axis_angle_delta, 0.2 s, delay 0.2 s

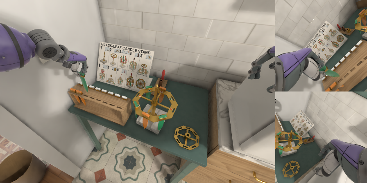R 439 -300 1172, -1 0 -100, 97 25 -1, 41, tips 15 19 124, 24 75 125, 6 75 125, -10 40 66. L 565 355 1035, 8 23 -97, -95 32 -1, 7, tips 15 -35 124, 24 -57 125, 7 -57 125, -10 -43 55. Base. Camera 123 12 1400, 70 10 -71, 14 -99 0

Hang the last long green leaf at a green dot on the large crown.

right position: 0.0 0.0 0.0; rotation: 0.17 -0.98 0.06 0.1; thumb: 0.0 0.0 0.0; middle: 0.0 0.0 0.0; ring: 0.0 0.0 0.0
left position: 1.1 -8.8 2.0; rotation: 0.01 0.05 -1.00 9.4; gripper: 0.0; thumb: 0.2 -1.3 -0.4; index: -0.1 0.6 -0.2; middle: -0.1 0.7 -0.3; ring: 0.0 0.0 0.0
